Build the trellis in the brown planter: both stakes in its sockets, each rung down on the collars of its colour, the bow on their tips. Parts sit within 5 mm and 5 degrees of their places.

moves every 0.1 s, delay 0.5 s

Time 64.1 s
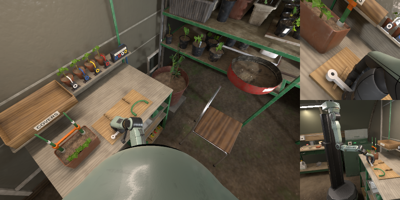C555 R445724346493600505414491550011t519539649i527570650m505567650r484564646e497665249

hold
R500490500t501517495
R499479500
R495469498m500495498
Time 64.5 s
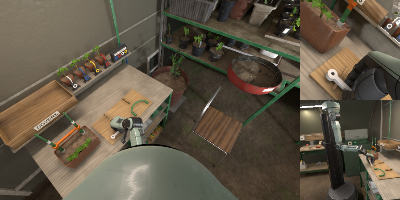C555 R445724346493600505414491550007t520541648i528569649m505566650r484564645e497665249

R490462495
R485457494
R482455493
R481454492500499500500
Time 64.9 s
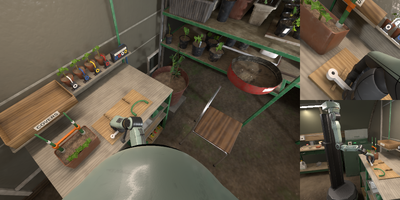C555 R445721346493600505414491550007t520542648i528569650m506566649r484563645e497665248

R481455492
R481455493
R481454493
R481454492
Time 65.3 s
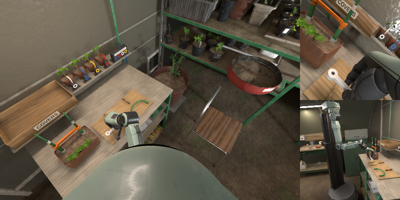C555 R439704344493600506414491550007t520542648i528569650m505566649r484563645e497665249

R481454492
R480455492
R478456492
R476457491499499500500
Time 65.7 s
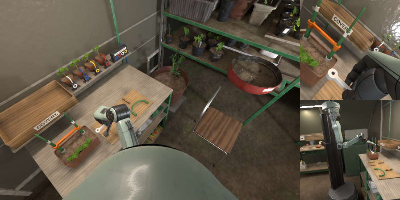C555 R431684341493600506414491550007t520542648i528569650m505566649r484563645e494665253

R474458490
R471461489
R468464487
R464470485500499500500
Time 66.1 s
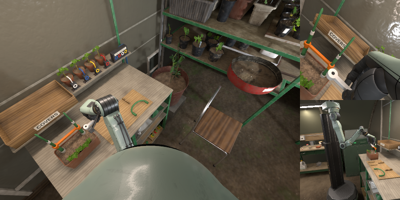C555 R423664337493600506414491550007t520542648i528569650m505566649r484563645e488663262

R459478483
R456490482500499501500
R455498482500499501500
R461502484
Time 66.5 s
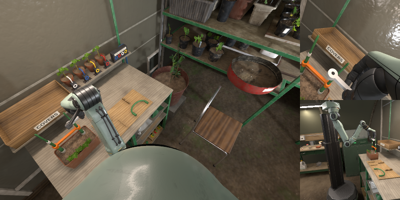C555 R410646332493600506413492549007t520542648i528569650m505566649r484563645e477659274

R469504487
R480507492
R490508495
R497506498
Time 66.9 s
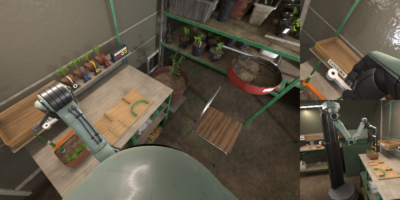C555 R392638325493600505413492548007t520542648i528569650m505566649r484563645e463653277

Rt500517494
hold
hold
Rt502517494m500494497
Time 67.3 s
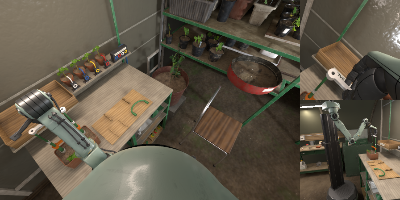C555 R380640320494600505413492548007t520542648i528569650m505566649r484563645e457652274

Ri499492497
Rt501517494
Rr500498499
Rt500516495i500491497m501495498
hold
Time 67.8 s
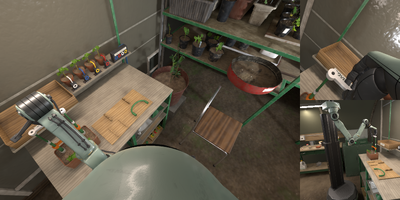C555 R380641319493600505413491548007t520542648i528569650m505566649r484563645e457652273

hold
hold
hold
R499502500499497498500
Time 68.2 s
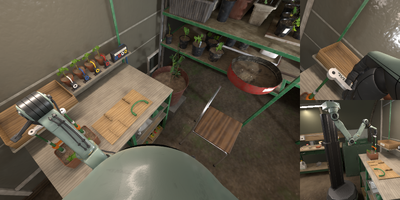C555 R380641319493600505413491548007t520542648i527570650m505566649r484562645e457652273

R499504500497495497500
R499506500
R500507500
R500508499
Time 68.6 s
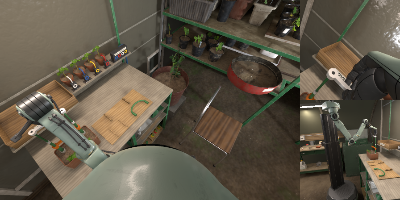C555 R380641319493600505413491548007t520542648i528570650m506566649r484562645e458652273

R500508499
R500511500
R500514500
R500518500
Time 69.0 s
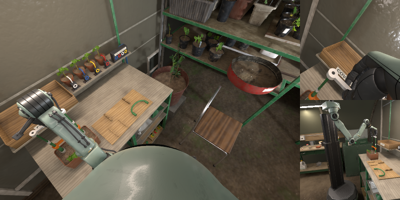C555 R380644319495600503410495544007t520542648i528570650m506566649r484562645e457651274

R500521500
R501524500
R501525500
R500523500
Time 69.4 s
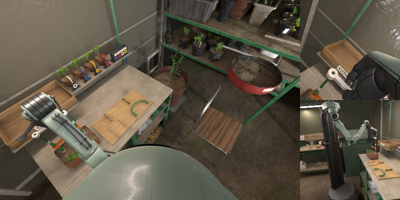C555 R379648319495600503410495544007t520542648i528570650m506566649r484562645e459653273

R500519500
R500515499
R500511500
R500507500
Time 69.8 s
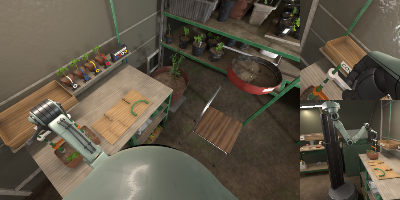C555 R379658319496600502410495544007t520542648i528570650m506566649r484562645e464656269

R501505500
hold
hold
hold
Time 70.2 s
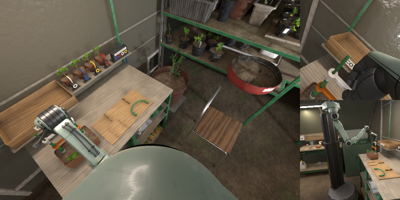C555 R379666319495600502410495544007t520542648i528570650m506566649r484562645e468658266

Rt501508498i500495499m500497499r500499500
Rt500499500i500499500m500499500r500499500
Ri500501500m500501500r500501500
hold
Rt500500499i500502500m500502500r500502500
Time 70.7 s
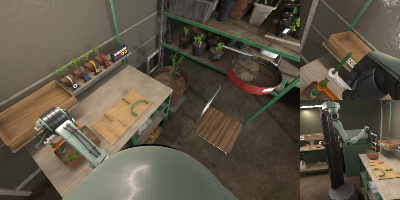C555 R379667319495600503410495544007t520542648i528570650m506566649r484562645e469659265

Rm500502500r500502500
Rt500495500i500505500m500506500r500506500
Rt499492500i500508500m500511500r500510500
Rm500510500r500510499
Rt499496500r500511500
hold
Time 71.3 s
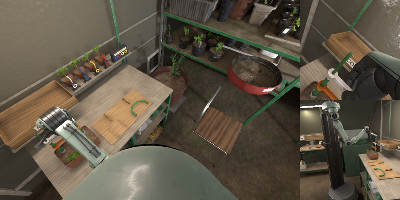C555 R379667319495600503410495544011t520540649i528571650m506567650r484564645e469659265

Ri499500500r500505501
R500496500
R500490500
R503484498
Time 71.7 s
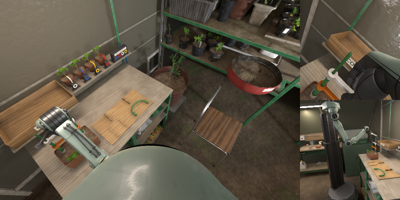C555 R379667319495600503410495544026t520533648i528579650m506577650r484573645e469659265

R508479493
R516480487
R526488479
R532495475
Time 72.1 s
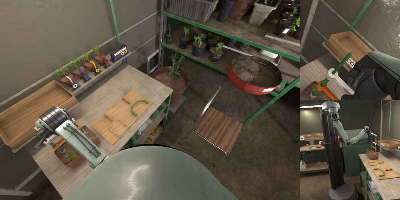C555 R379667319495600503410495544029t519532648i527580650m506579650r484580645e469659266

R531497476
R526498480
R519500485
R512500491
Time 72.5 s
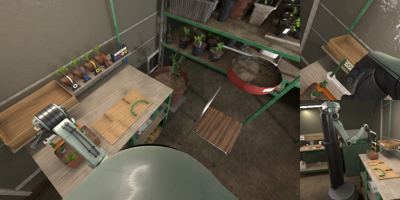C555 R383659316495600503410494544029t519532648i527580650m506579650r484580646e468658266

R505500496
hold
hold
hold
